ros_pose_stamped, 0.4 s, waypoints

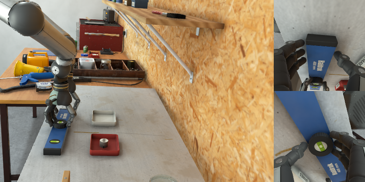R 426 -294 782, 1 1 -100, -75 66 0, 59, tips 0 -36 145, 23 31 146, 0 41 147, -23 34 146. L 484 -134 770, -10 -27 -96, 94 -35 0, 65, tips 0 43 145, 23 -41 147, 0 -40 147, -23 -37 146. Base. Camera 147 -1470 1320, 45 84 -30, 89 -45 8
right_pose: {position: {x: 0.4260, y: -0.2939, z: 0.7818}, orientation: {x: -0.415, y: 0.910, z: 0.003, w: 0.004}}
right_gripper: {position: 0.0590}
right_thumb: {thumb_x: 0.0000, thumb_y: -0.0361, thumb_z: 0.1445}
right_index: {index_x: 0.0230, index_y: 0.0310, index_z: 0.1456}
right_middle: {middle_x: 0.0000, middle_y: 0.0407, middle_z: 0.1467}
right_ring: {ring_x: -0.0230, ring_y: 0.0344, ring_z: 0.1465}
left_pose: {position: {x: 0.4842, y: -0.1336, z: 0.7697}, orientation: {x: 0.813, y: 0.564, z: -0.118, w: 0.084}}
left_gripper: {position: 0.0653}
left_thumb: {thumb_x: 0.0000, thumb_y: 0.0429, thumb_z: 0.1448}
left_index: {index_x: 0.0230, index_y: -0.0406, index_z: 0.1466}
left_middle: {middle_x: 0.0000, middle_y: -0.0401, middle_z: 0.1467}
left_ring: {ring_x: -0.0230, ring_y: -0.0375, ring_z: 0.1464}
base: {forward: 0.0000, left: 0.0000, turn_left: 0.000}

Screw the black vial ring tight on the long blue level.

right_pose: {position: {x: 0.4260, y: -0.2941, z: 0.8011}, orientation: {x: -0.410, y: 0.912, z: 0.004, w: 0.004}}
right_gripper: {position: 0.0921}
right_thumb: {thumb_x: 0.0000, thumb_y: -0.0541, thumb_z: 0.1446}
right_index: {index_x: 0.0230, index_y: 0.0526, index_z: 0.1464}
right_middle: {middle_x: 0.0000, middle_y: 0.0566, middle_z: 0.1468}
right_ring: {ring_x: -0.0230, ring_y: 0.0523, ring_z: 0.1465}
left_pose: {position: {x: 0.4860, y: -0.1291, z: 0.7880}, orientation: {x: 0.813, y: 0.564, z: -0.118, w: 0.085}}
left_gripper: {position: 0.0959}
left_thumb: {thumb_x: 0.0000, thumb_y: 0.0576, thumb_z: 0.1449}
left_index: {index_x: 0.0230, index_y: -0.0560, index_z: 0.1467}
left_middle: {middle_x: 0.0000, middle_y: -0.0558, middle_z: 0.1467}
left_ring: {ring_x: -0.0230, ring_y: -0.0557, ring_z: 0.1467}
base: {forward: 0.0000, left: -0.0001, turn_left: 0.000}
